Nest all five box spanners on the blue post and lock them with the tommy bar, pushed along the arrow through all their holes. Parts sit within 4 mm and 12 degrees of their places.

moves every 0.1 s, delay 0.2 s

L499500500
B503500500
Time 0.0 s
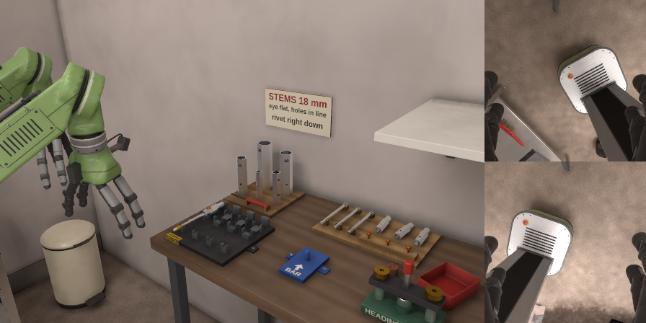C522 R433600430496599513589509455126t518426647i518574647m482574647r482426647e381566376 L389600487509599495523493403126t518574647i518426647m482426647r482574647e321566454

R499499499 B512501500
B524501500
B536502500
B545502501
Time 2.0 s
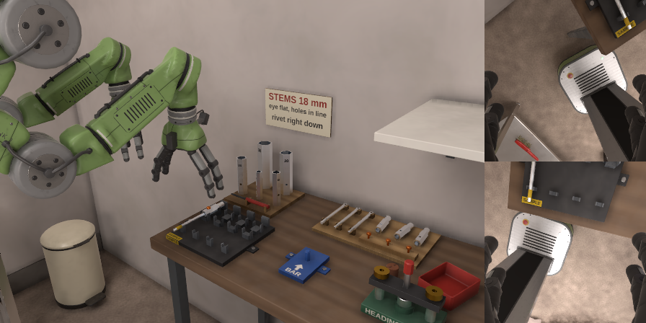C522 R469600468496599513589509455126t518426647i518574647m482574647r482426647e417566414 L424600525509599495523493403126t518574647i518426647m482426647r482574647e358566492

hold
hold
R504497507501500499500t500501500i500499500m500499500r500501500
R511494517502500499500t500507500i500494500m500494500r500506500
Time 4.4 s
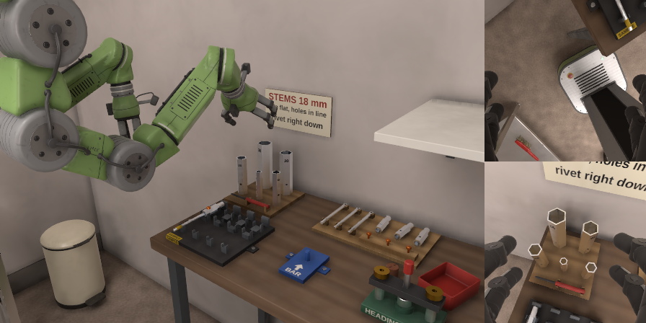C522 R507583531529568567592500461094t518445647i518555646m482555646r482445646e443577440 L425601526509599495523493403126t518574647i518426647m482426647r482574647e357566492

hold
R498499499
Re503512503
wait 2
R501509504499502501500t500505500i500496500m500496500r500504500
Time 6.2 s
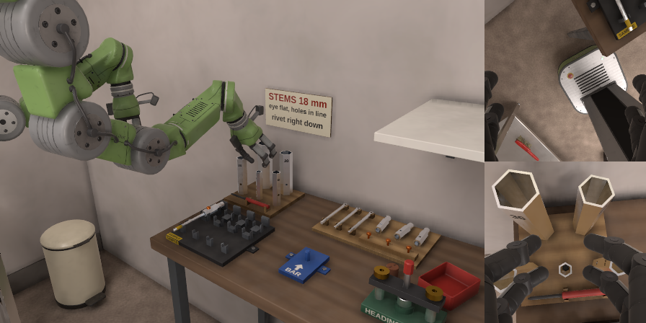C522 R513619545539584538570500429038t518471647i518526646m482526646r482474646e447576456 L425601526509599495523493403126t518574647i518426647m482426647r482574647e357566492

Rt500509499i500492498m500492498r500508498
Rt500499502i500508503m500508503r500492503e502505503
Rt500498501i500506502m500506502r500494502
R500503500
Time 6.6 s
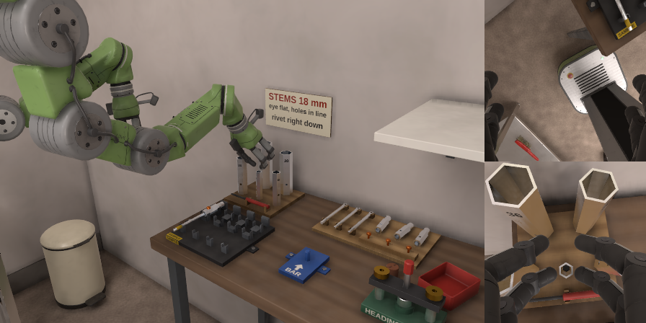C522 R512620545539584538570500429023t518478646i518517645m482517645r482483645e447577456 L425601526509599495523493403126t518574647i518426647m482426647r482574647e357566492

R500509499
R500514499
R500516499
R500515500
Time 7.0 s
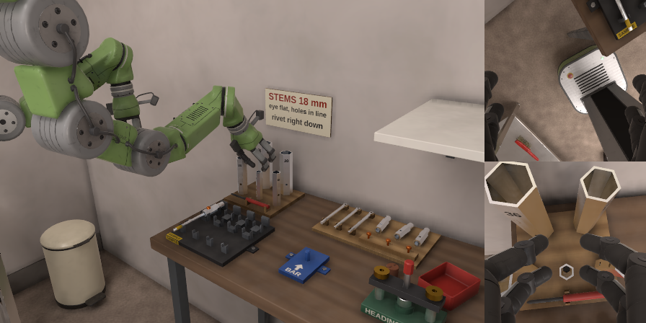C522 R513622545539584538570500429030t518476647i518523647m482523647r482477647e447578456 L425601526509599495523493403126t518574647i518426647m482426647r482574647e357566492

R500512499500500500500
R500507499
hold
R499500499
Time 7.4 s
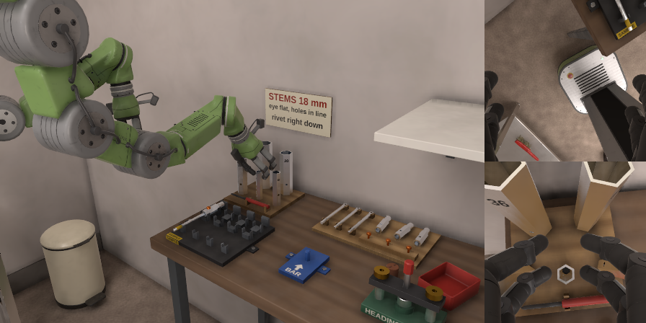C522 R513628545539584538570500429030t518476647i518523647m482523647r482477647e447579456 L425601526509599495523493403126t518574647i518426647m482426647r482574647e357566492

hold
hold
Rm500491500r500509500
Rm500487497r500513497
Rm500487496r500513496
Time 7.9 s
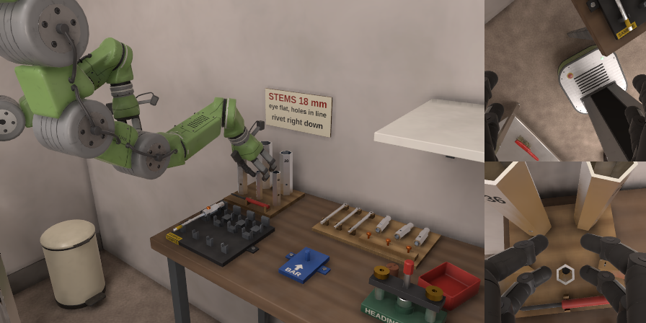C522 R513629545539584538570500429030t518476647i518523647m482523647r482477647e447579456 L425601526509599495523493403126t518574647i518426647m482426647r482574647e357566492

Rm500487495r500513495
Rm500486494r500514494
hold
hold
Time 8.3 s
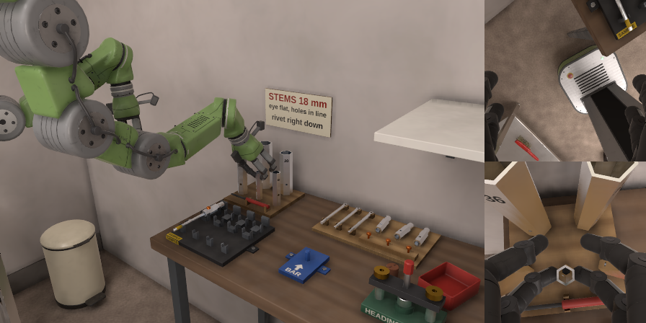C522 R513629545539584538570500429031t518476647i518523647m482514645r482486645e447579456 L425601526509599495523493403126t518574647i518426647m482426647r482574647e357566492

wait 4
R500498499
hold
hold
hold
R499495499
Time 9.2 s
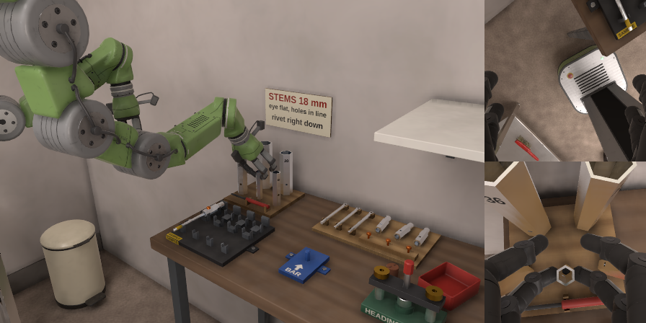C522 R513629545539584538570500429031t518476647i518523647m482514645r482486645e447579456 L425601526509599495523493403126t518574647i518426647m482426647r482574647e357566492

R499491499
R499485500
R499480500
R500473499e502497503
R500466497500499500500e503495502
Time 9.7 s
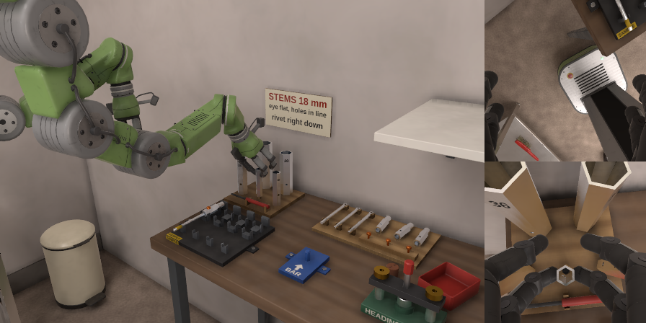C522 R513626545539584538570500429031t518476647i518523647m482514645r482486645e447578456 L425601526509599495523493403126t518574647i518426647m482426647r482574647e357566492

R502460491500497500500e504494500
R504456484500495500500e505493496
R507462472499493500500
R511467463500491500500
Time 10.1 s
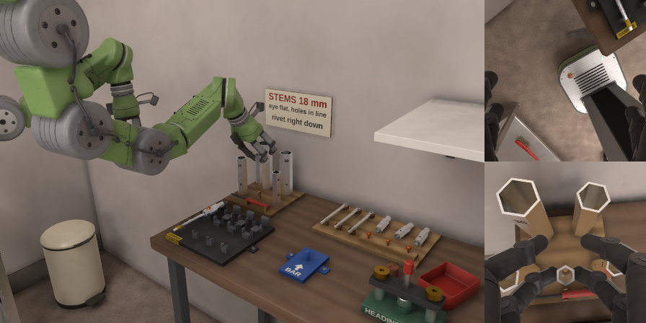C522 R513613544539584539571500430031t518476647i518523647m482514645r482486645e448577456 L425601526509599495523493403126t518574647i518426647m482426647r482574647e357566492

R513476453500490501500
R515483448500490501500
R516492445499490500500
R516497445499489500500
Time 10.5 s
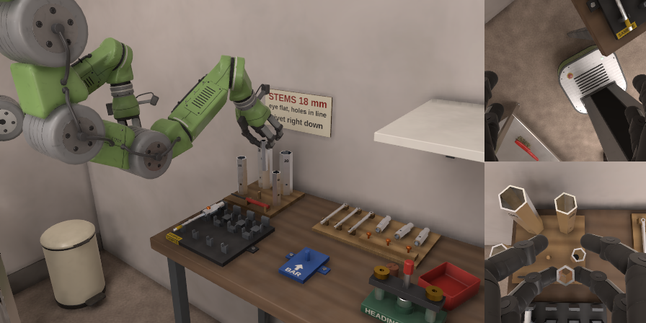C522 R517599531534583544579500439031t518476647i518523647m482514645r482486645e449576449 L425601526509599495523492403126t518574647i518426647m482426647r482574647e357566492

R515502445499489500500
R515505445500489500500
R515509445500490500500
R515511446499490501500
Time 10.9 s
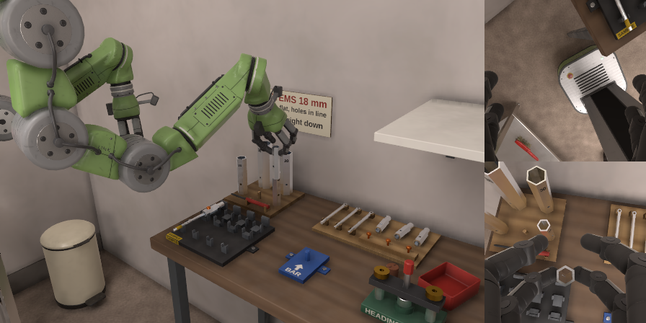C522 R524597509527584548587500451031t518476647i518523647m482514645r482486645e450578438 L425601526509599495523493403126t518574647i518426647m482426647r482574647e358566492

R515513447499490501500e507503483
R515515448500490500500e508504484
R514518450500490500500e508504485
R512518455499491500500e509501487
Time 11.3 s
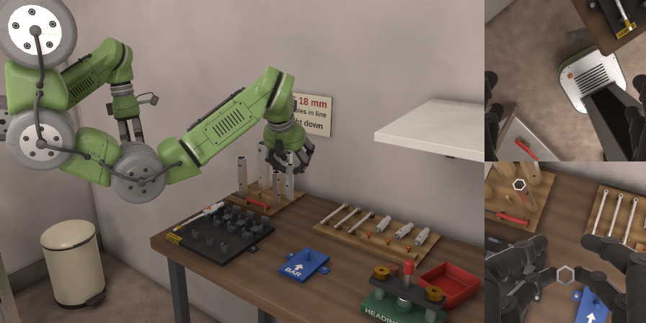C522 R530602487519584551594500465031t518476647i518523647m482514645r482486645e452579430 L425601526509599495523493403126t518574647i518426647m482426647r482574647e358566492

R509519463499494500500
R507518472499496500500
R504516483
R501513492
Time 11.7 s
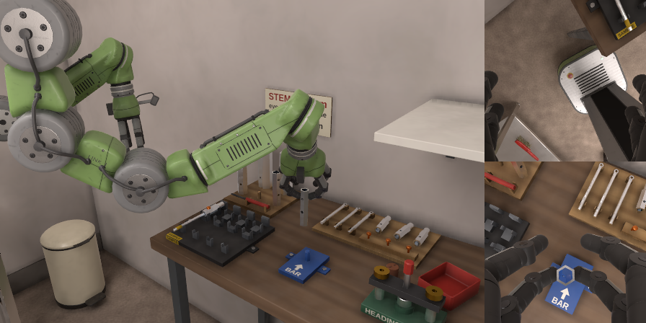C522 R536610469512584553597500477031t518476647i518523647m482514645r482486645e455580424 L425601526509599495523493403126t518574647i518426647m482426647r482574647e358567492

R499507497
hold
R499499500
hold
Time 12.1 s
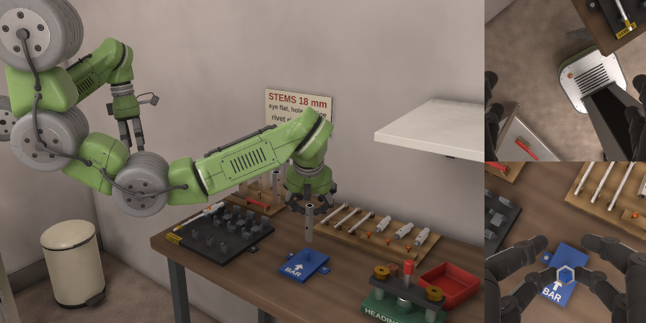C522 R537616464511584553598500479031t518476647i518523647m482514645r482486645e456581423 L425601526509599495523493403126t518574647i518426647m482426647r482574647e358567492

R499500500
R498505501500499500500
R498510502
R498514502500499499500
R498514502500499499500
